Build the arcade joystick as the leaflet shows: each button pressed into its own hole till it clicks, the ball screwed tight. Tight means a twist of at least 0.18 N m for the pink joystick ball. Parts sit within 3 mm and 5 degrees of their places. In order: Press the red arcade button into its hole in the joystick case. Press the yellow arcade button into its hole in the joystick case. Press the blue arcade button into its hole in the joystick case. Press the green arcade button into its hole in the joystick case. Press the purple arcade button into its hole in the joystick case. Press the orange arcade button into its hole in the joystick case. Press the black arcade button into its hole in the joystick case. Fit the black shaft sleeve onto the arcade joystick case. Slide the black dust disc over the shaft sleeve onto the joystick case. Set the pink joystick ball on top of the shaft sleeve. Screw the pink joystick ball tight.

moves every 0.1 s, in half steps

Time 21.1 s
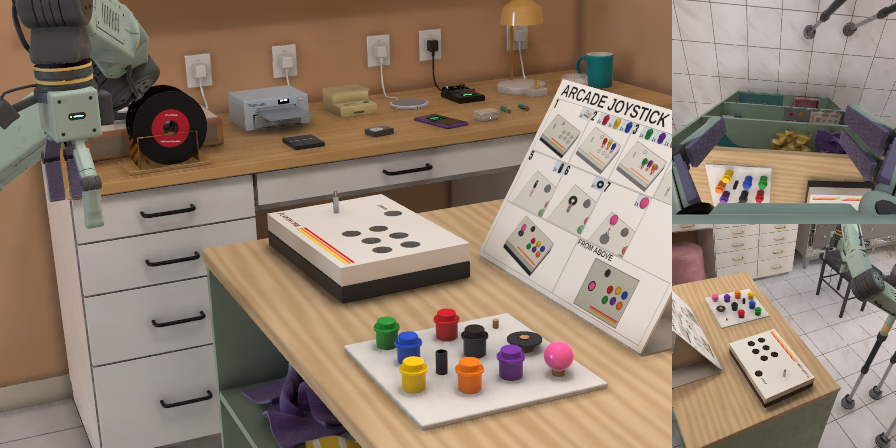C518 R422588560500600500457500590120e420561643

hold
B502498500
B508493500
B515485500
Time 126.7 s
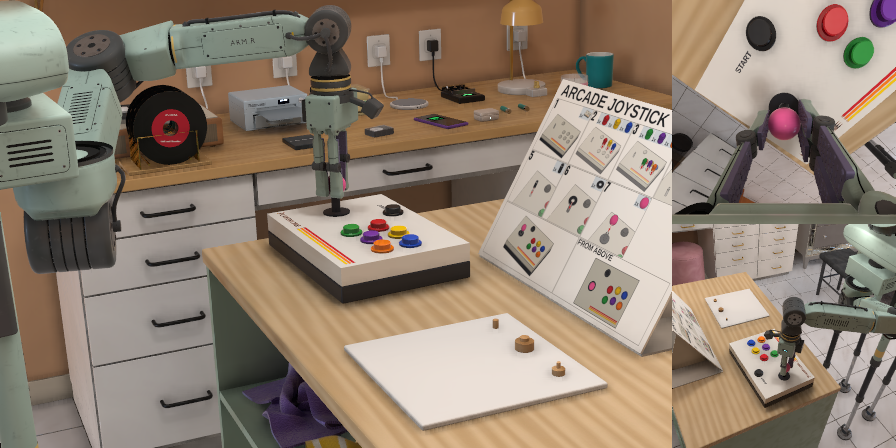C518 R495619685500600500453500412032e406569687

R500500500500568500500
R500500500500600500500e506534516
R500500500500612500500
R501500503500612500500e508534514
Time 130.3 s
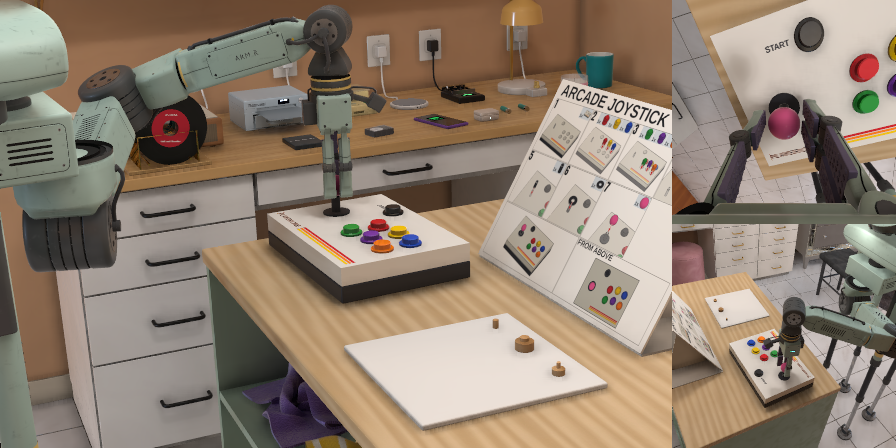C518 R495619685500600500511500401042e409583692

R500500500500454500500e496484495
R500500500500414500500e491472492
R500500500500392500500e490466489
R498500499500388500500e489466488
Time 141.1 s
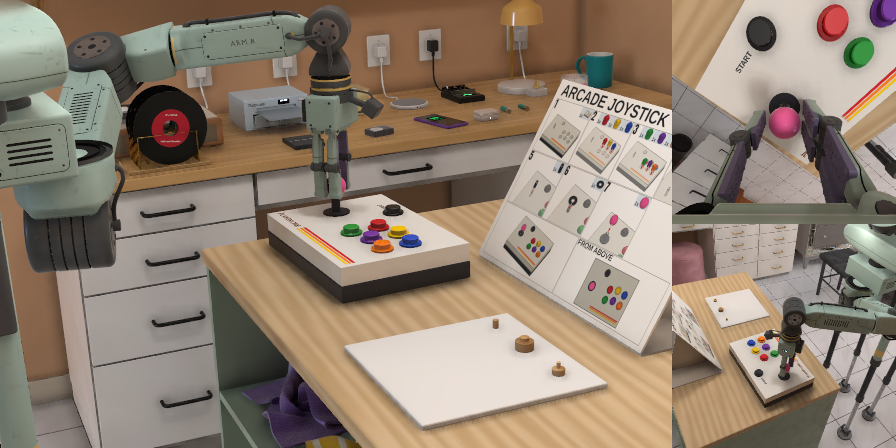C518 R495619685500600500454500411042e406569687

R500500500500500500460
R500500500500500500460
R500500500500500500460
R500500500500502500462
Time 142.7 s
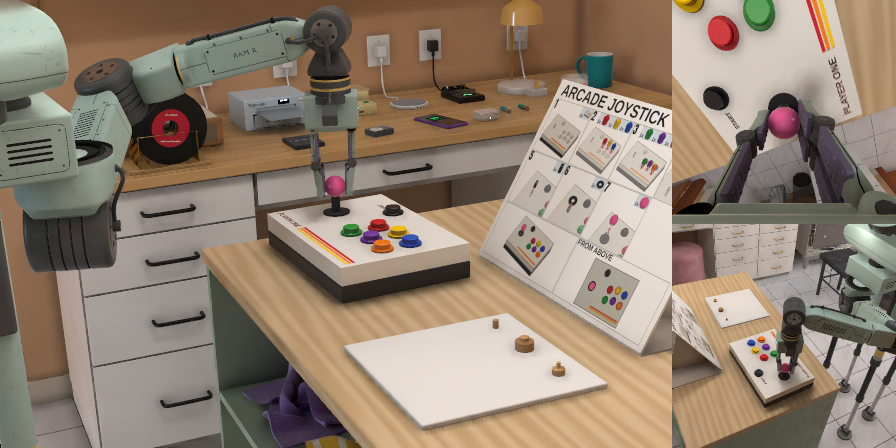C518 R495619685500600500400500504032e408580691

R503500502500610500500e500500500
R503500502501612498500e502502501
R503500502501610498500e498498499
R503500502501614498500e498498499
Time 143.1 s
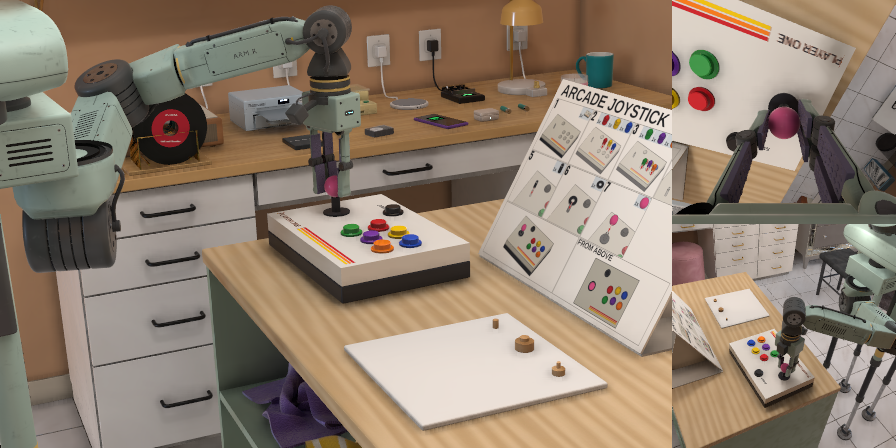C518 R495619685500600500441500581032e408581692

R503500502500612500500e500500500
R503500502498612499500e498494499
R504500500498612499500e502502501
R504498500498610499500e500500500
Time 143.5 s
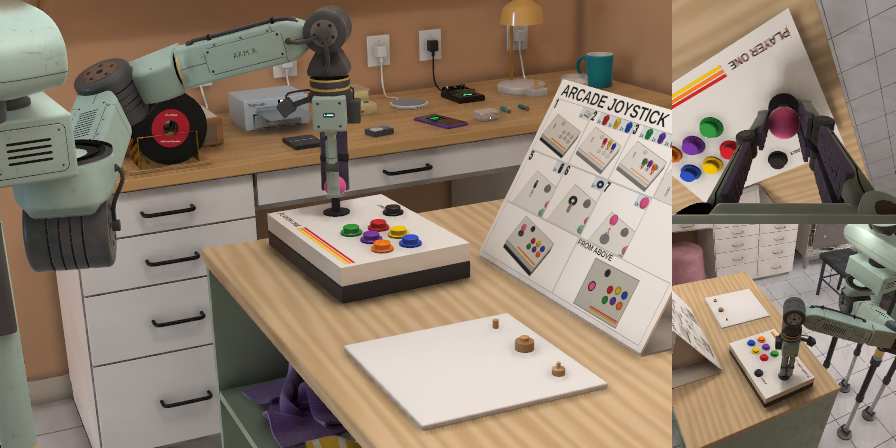C518 R495619685499600500518500598032e408580691

R504498500498614499500e500500500
R504498500498614499500e503508502
R506498499498612499500e503500499
R506498499498612499500e503500499
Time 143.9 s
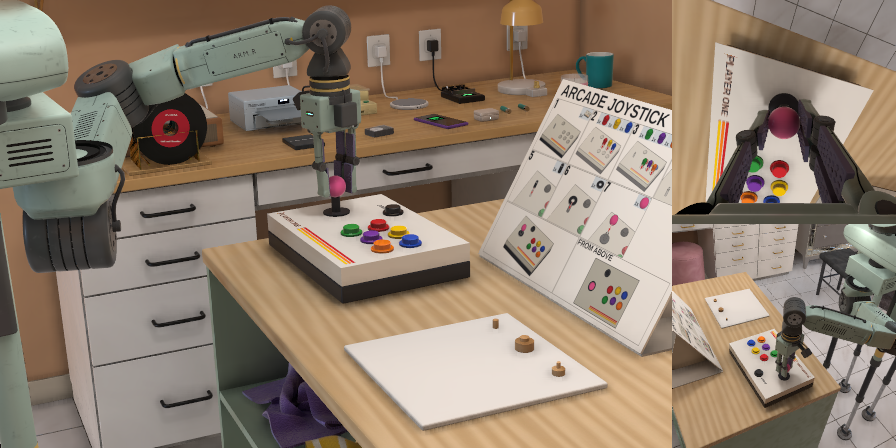C518 R495619686500600500578500563032e408581692

R504498498498614499500e501494498
R504498498500612500500e501494498
R504498498500610500500e506506502
R504498498500614500500e503498499
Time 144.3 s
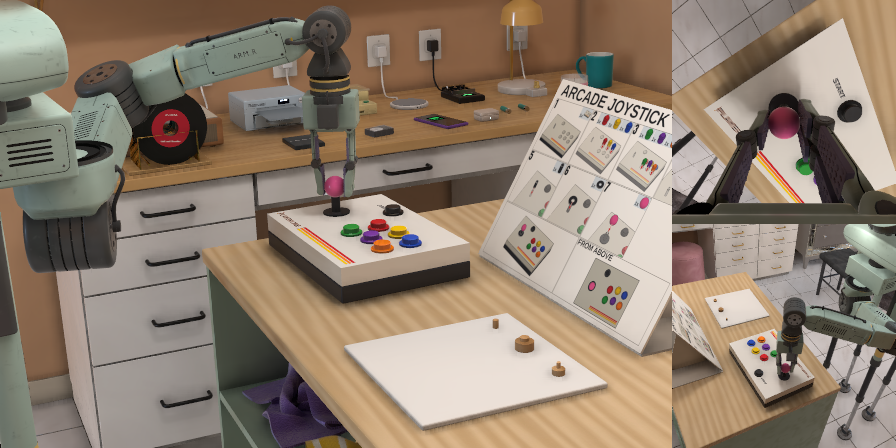C518 R495619686500600500597500477032e408581692

R504498498500612500500e503498499
R501498498500614500500e504502500
R501498498500612500500e501496498
R501498498500614500500e504500500
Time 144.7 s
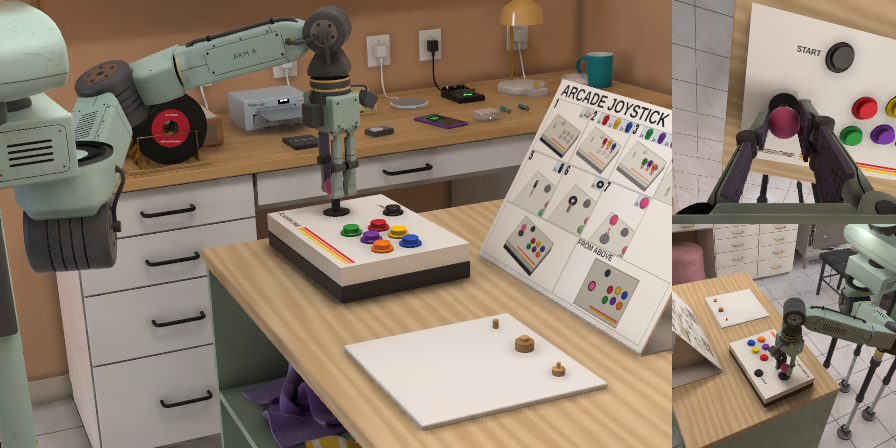C518 R495619686500600500557500418032e408581692

R501498498500604500500
R501498498500568500500e507514504
hold
R501498498500504500500
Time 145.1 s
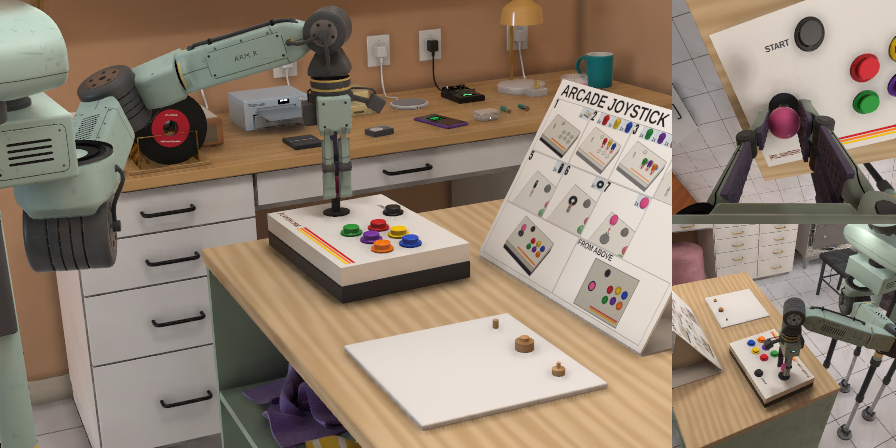C518 R495619685500600500512500401032e409583692

hold
hold
R500498500500500500510
hold
hold
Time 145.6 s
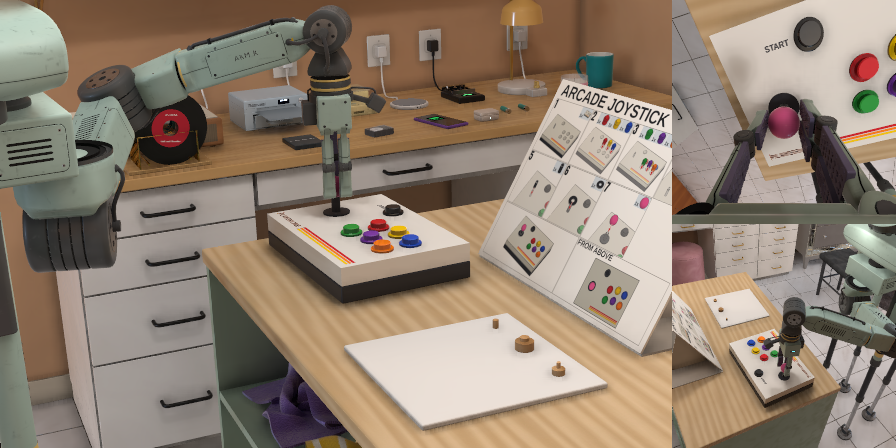C518 R495619685500600500511500401035e409583692

hold
R500500500500492500500
R500500500500454500500
R500500500500414500500e493476493
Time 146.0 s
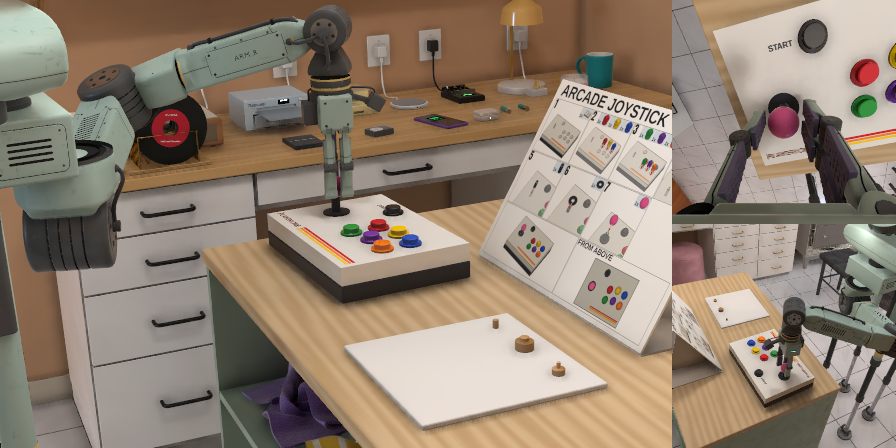C518 R495619685500600500525500403042e409583692

R500500500500394500500
R498500499500388500500e491464487
R500500500500388500500e492462486
R500500500500390500500e492462486
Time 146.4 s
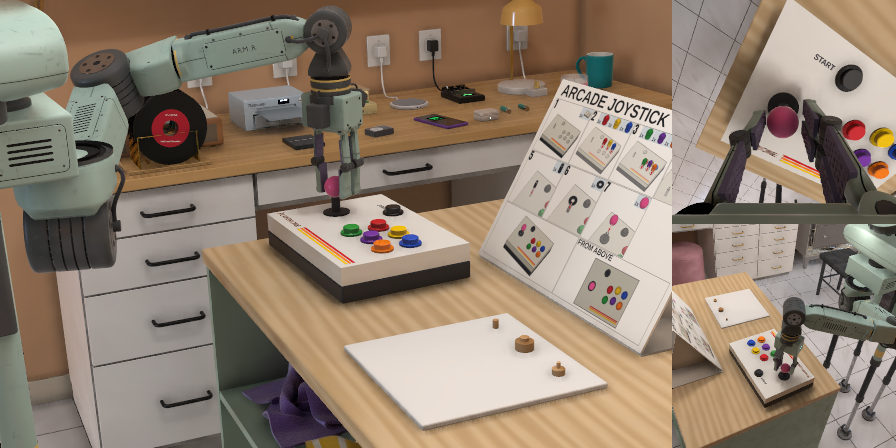C518 R495619685500600500580500441042e407575690

R500500500500388500500
R500500500500388500500e498492496
R500500500498386499500
R500500500498388499500e499504502
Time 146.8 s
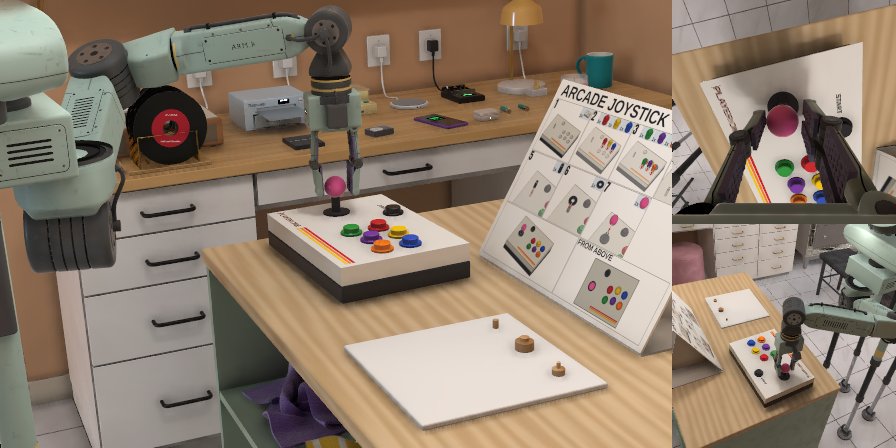C518 R495619685500600500598500517042e406572688

R499498502500388500500
R500500500500388500500e503506502
R500500500500388500500
R500500500500390500500e502508504
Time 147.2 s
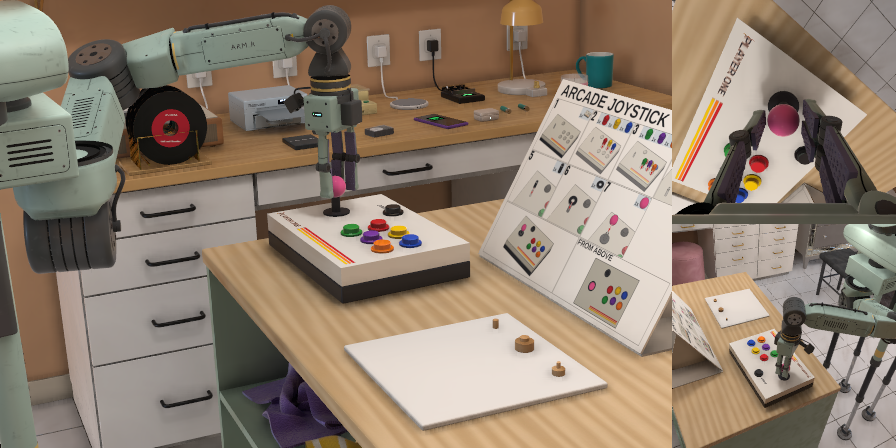C518 R495619685500600500546500589042e406572688

R500500500500388500500
R500502500498390499500e500500500
R500500500500386500500e498498499
R500498500499388502500e503506502
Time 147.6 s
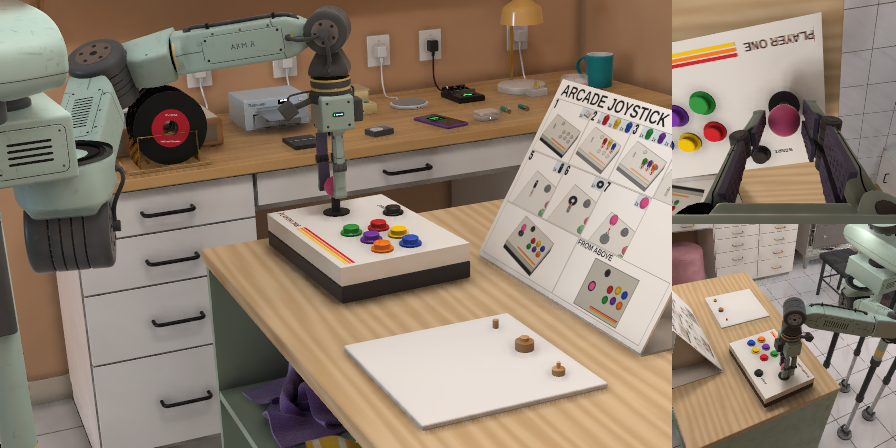C518 R495619685500600500466500594042e406572688

R500500500500390500500e502502501
R500502500500388500500
R500500500500388500500e500500500
R500498500500388500500
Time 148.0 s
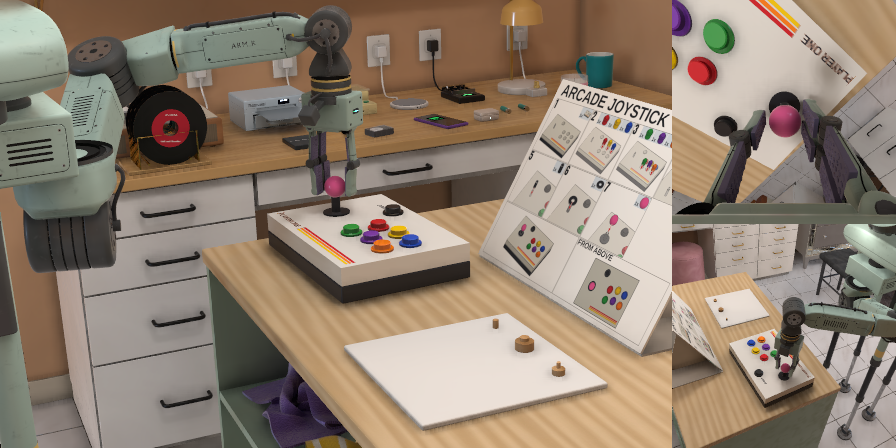C518 R495619685500600500409500541042e406572688

R500500500500388500500e501508503
R500500500500388500500
R500500500498388499500e501506503
R500500500500388500500
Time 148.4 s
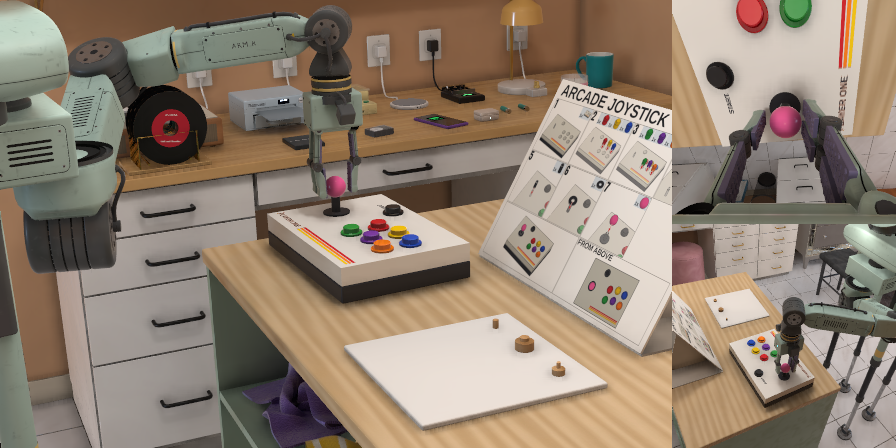C518 R495619685500600500408500462042e406572688

R500500500500388500500
R500500500500396500500e496480491
R500500500500432500500
R500500500500474500500
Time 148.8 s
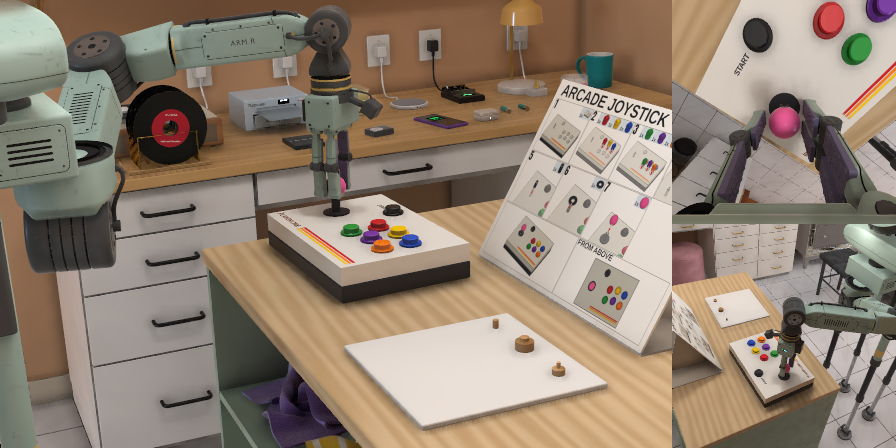C518 R495619685500600500453500412042e406569687

R500500500
R500500500500500500460
R500500500500500500460
R500500500500500500460
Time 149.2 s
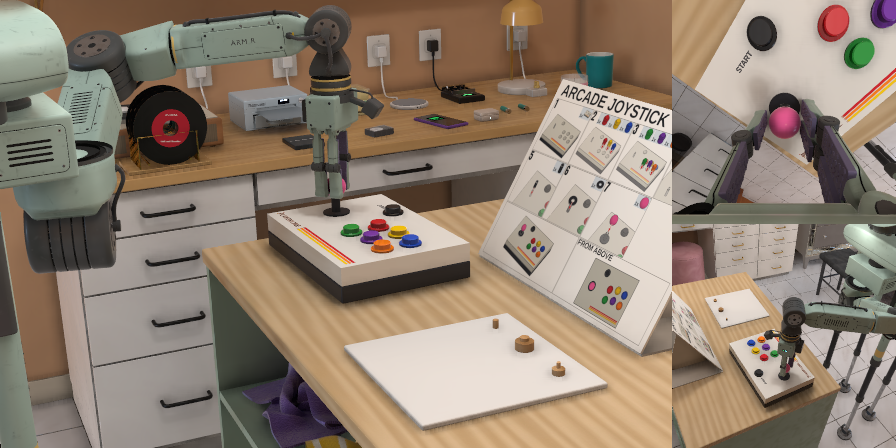C518 R495619685500600500455500411035e406569687

hold
hold
hold
hold
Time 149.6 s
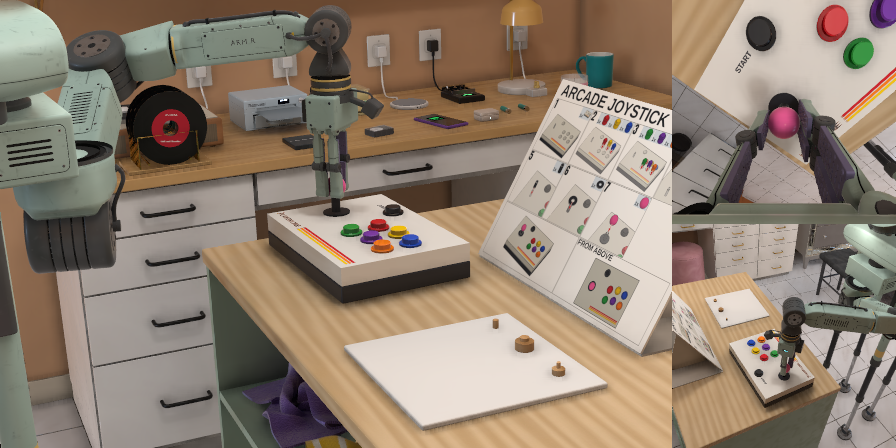C518 R495619685500600500455500411032e406569687

hold
R500500500500508500500
R500500500500544500500
R500500500500584500500
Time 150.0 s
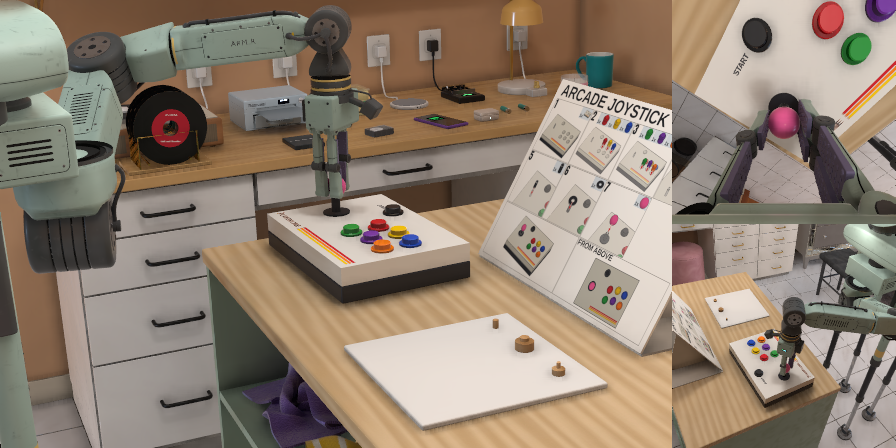C518 R495619685500600500444500417032e406570687

R499500502500604500500
R501500503500608500500e508534514
R501500503500610500500
R501500503500610500500e508528510
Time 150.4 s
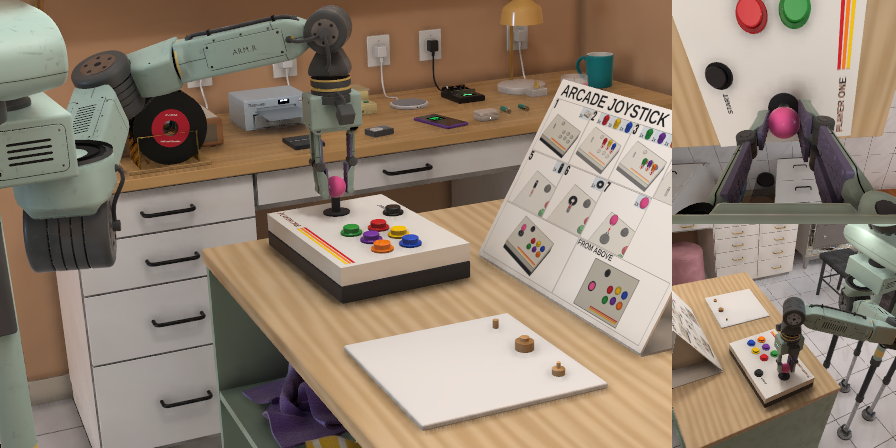C518 R495619685500600500402500480032e407578691

R501500503500608500500e507522507
R503500502501606498500e500502500
R503500502500608500500e502502501
R503500502500610500500e500498500
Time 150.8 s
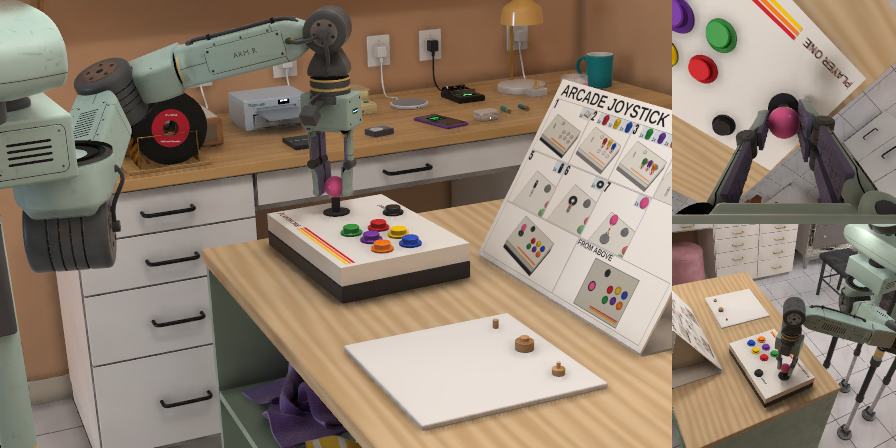C518 R495619685499600500416500555032e408581691

R503500502499610497500e498498499
R503500502499606497500e502506501
R505500503498610499500e501496498
R506500502498610499500e502502501
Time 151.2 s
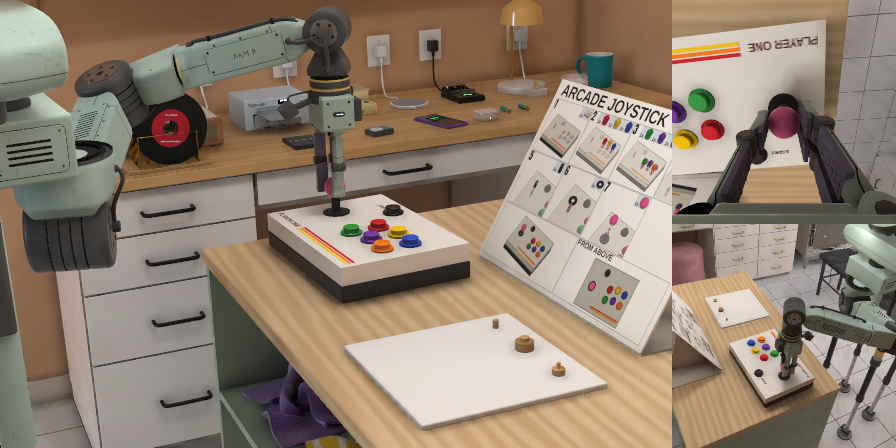C518 R495619685499600500480500598032e408580691

R504500500498610499500e503506502
R504498500498610499500e500498500
R504498500498610499500e502502501
R506498499498610499500e501496498
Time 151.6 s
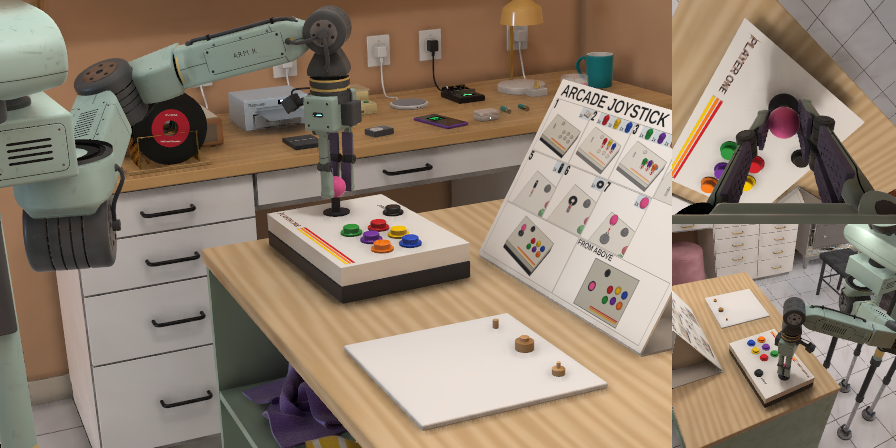C518 R495619686500600501557500582032e408581692

R506498499498608499500e501498498
R504498498498610499500e503508502
R504498498497610501500e503498499
R504498498497608501500e503496499
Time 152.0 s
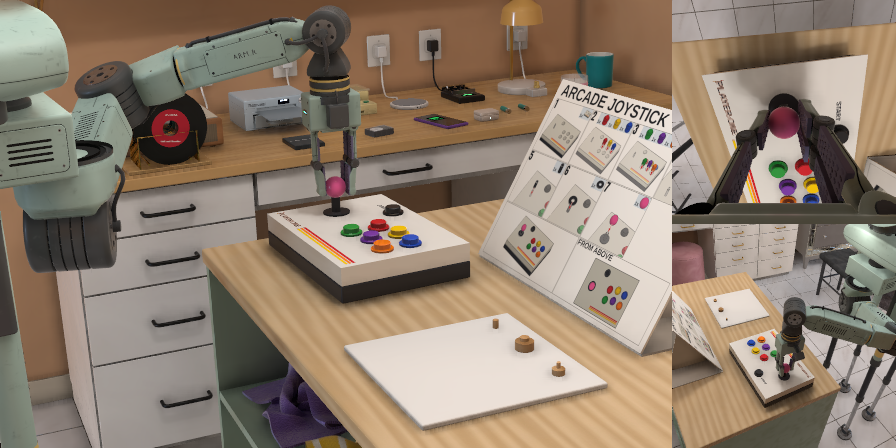C518 R495619686500600501596500528032e408581692

R504498498500610500500e504502500
R502498497500608500500e503498499
R502498497500610500500e504502500
R502498497500604500500e503498499
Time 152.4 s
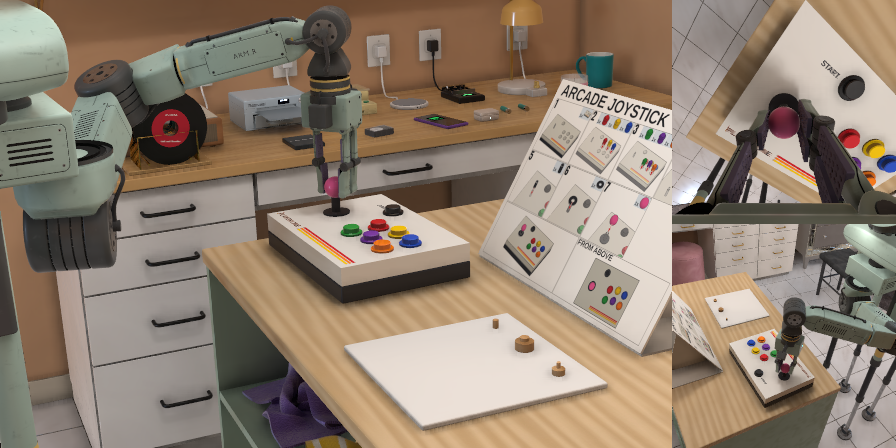C518 R495619686500600500583500444032e408581692

R501498498500566500500
R501498498500528500500
hold
hold
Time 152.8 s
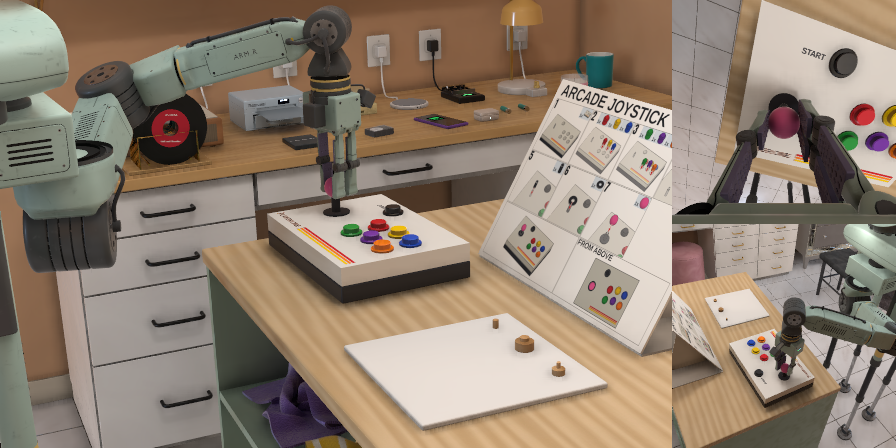C518 R495619686500600500564500423032e408582692

R501498498500504500510
hold
hold
hold
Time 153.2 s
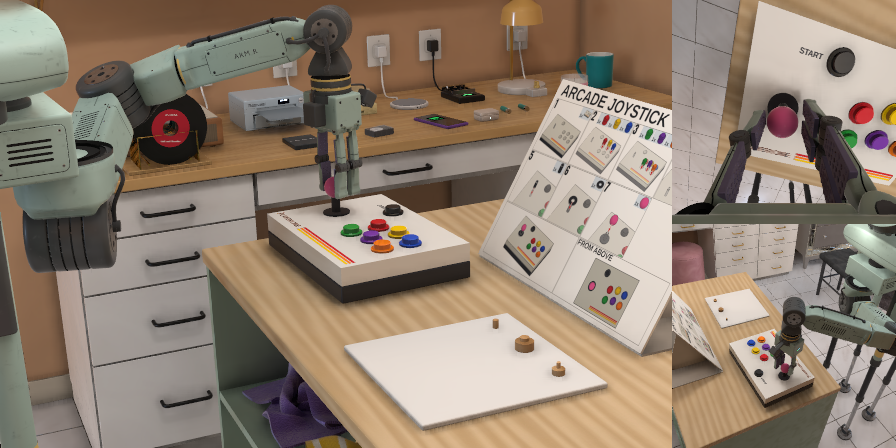C518 R495619685500600500563500422042e408581692

hold
hold
R498494499
R500480500
R498458499e505474492
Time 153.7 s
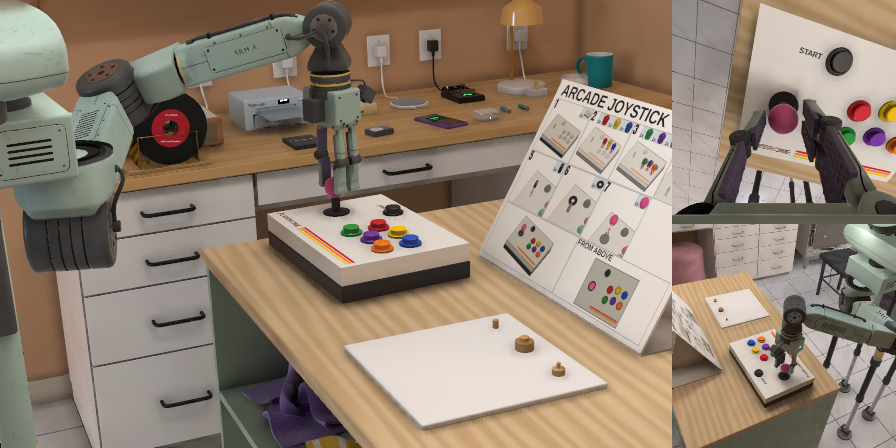C518 R495616685500600500563500422042e408581692

R497434498e506462487
R486422489500500500512e498458485
R470422472e486462484
R456432461500500500523e474466486
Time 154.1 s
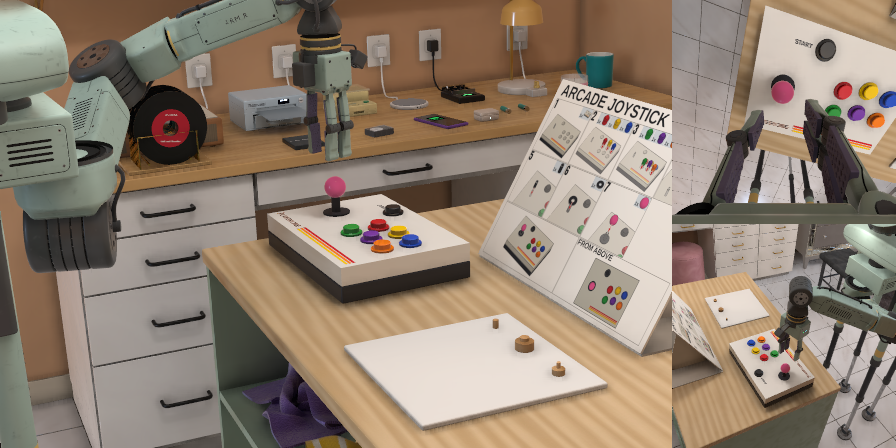C518 R491600681501600500563500422050e408573689

R450442456e466470486
R455456459499500502516e470476488
R467470470
R482482484
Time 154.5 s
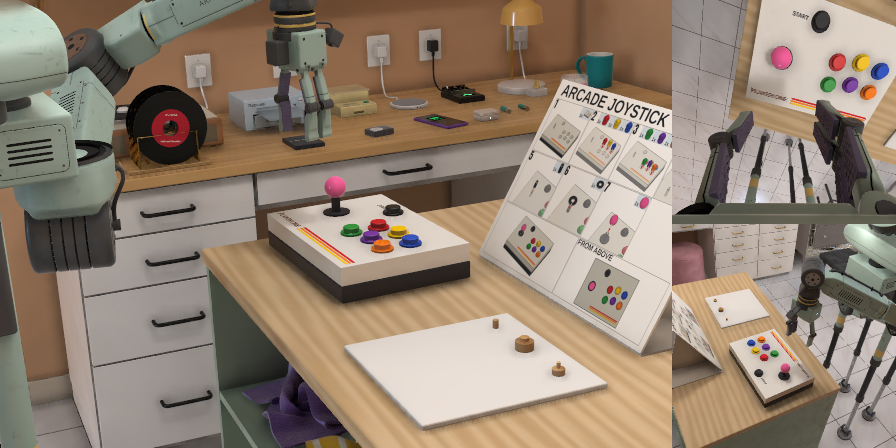C518 R483592674501600500563500422070e401568686

R493494493
hold
hold
hold
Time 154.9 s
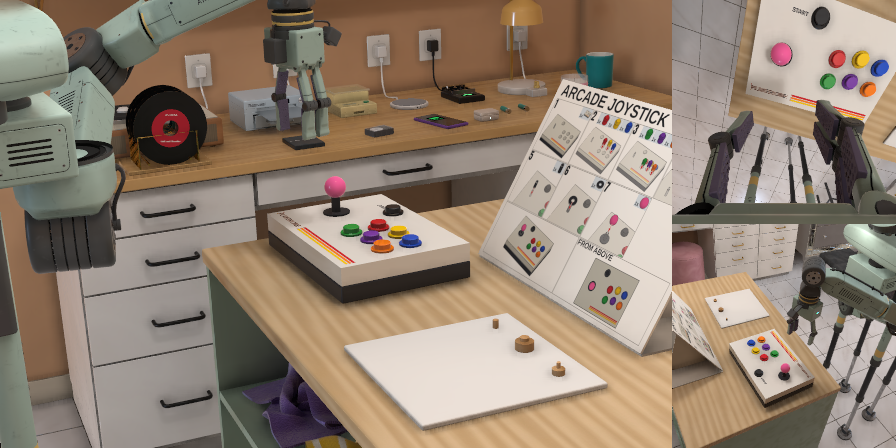C518 R482591674500600500563500422070e401567686

hold
hold
hold
hold
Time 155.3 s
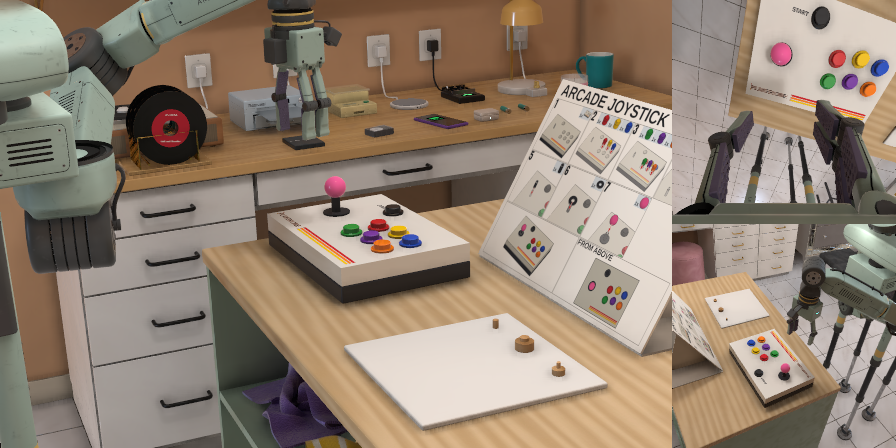C518 R482591674500600499563500422070e401567686

done
